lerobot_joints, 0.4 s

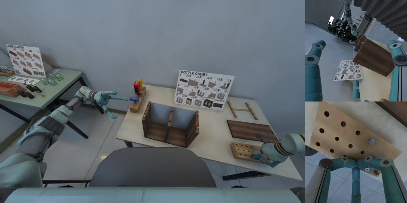R joints 63 89 -111 87 -100 48 -97, 252 -625 53, 0 0 -100, -17 -99 0, 3, tips 0 -8 133, 8 5 133, -9 5 133. L joints 50 39 -52 55 -77 127 95, 478 195 282, -33 -94 0, -81 29 -50, 142, tips 0 82 146, 71 -41 146, -71 -41 147. Torso joints 436. Base. Head 0 49. Camera 103 -1 729, 66 0 -75, 0 -100 0
{"right_j1.pos": 62.6, "right_j2.pos": 89.4, "right_j3.pos": -110.8, "right_j4.pos": 86.8, "right_j5.pos": -99.6, "right_j6.pos": 48.3, "right_j7.pos": -96.9, "right_grip.pos": 2, "right_thumb_x.pos": 0.0, "right_thumb_y.pos": -8.2, "right_thumb_z.pos": 133.0, "right_index_x.pos": 8.4, "right_index_y.pos": 5.1, "right_index_z.pos": 132.7, "right_middle_x.pos": -8.7, "right_middle_y.pos": 5.0, "right_middle_z.pos": 133.0, "left_j1.pos": 50.0, "left_j2.pos": 39.3, "left_j3.pos": -51.8, "left_j4.pos": 54.8, "left_j5.pos": -77.0, "left_j6.pos": 126.6, "left_j7.pos": 95.3, "left_grip.pos": 100, "left_thumb_x.pos": 0.0, "left_thumb_y.pos": 82.3, "left_thumb_z.pos": 146.3, "left_index_x.pos": 71.4, "left_index_y.pos": -41.0, "left_index_z.pos": 146.4, "left_middle_x.pos": -71.0, "left_middle_y.pos": -41.1, "left_middle_z.pos": 146.7, "t1.pos": 436.0, "forward.pos": 0.0, "left.pos": 0.0, "turn_left.pos": 0.0, "pan.pos": 0.1, "tilt.pos": 48.8}

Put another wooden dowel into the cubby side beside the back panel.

{"right_j1.pos": 63.8, "right_j2.pos": 91.2, "right_j3.pos": -109.4, "right_j4.pos": 88.8, "right_j5.pos": -101.7, "right_j6.pos": 51.4, "right_j7.pos": -97.2, "right_grip.pos": 14, "right_thumb_x.pos": 0.0, "right_thumb_y.pos": 13.0, "right_thumb_z.pos": 112.4, "right_index_x.pos": -17.8, "right_index_y.pos": -10.0, "right_index_z.pos": 101.1, "right_middle_x.pos": 18.5, "right_middle_y.pos": -10.2, "right_middle_z.pos": 100.5, "left_j1.pos": 50.0, "left_j2.pos": 39.3, "left_j3.pos": -51.8, "left_j4.pos": 54.9, "left_j5.pos": -76.9, "left_j6.pos": 126.6, "left_j7.pos": 95.3, "left_grip.pos": 100, "left_thumb_x.pos": 0.0, "left_thumb_y.pos": 82.2, "left_thumb_z.pos": 146.4, "left_index_x.pos": 71.3, "left_index_y.pos": -40.9, "left_index_z.pos": 146.5, "left_middle_x.pos": -70.6, "left_middle_y.pos": -41.1, "left_middle_z.pos": 146.6, "t1.pos": 435.9, "forward.pos": 0.0, "left.pos": 0.0, "turn_left.pos": 0.0, "pan.pos": 0.1, "tilt.pos": 48.8}
